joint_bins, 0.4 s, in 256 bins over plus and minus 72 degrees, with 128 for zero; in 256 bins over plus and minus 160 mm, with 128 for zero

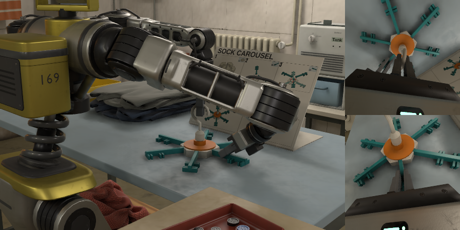R joints 53 60 -76 92 -55 56 -85, 416 -181 821, -4 77 -64, 100 5 0, 9. L joints 94 -2 -96 79 -85 85 -158, 413 -88 925, 0 0 -100, 85 52 0, 8. Torso joints 387. Base. Camera -566 -936 1269, 69 68 -26, 70 -71 0

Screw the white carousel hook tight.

128 128 128 128 128 128 128 0 128 128 128 128 128 128 125 0 128 128 128 128
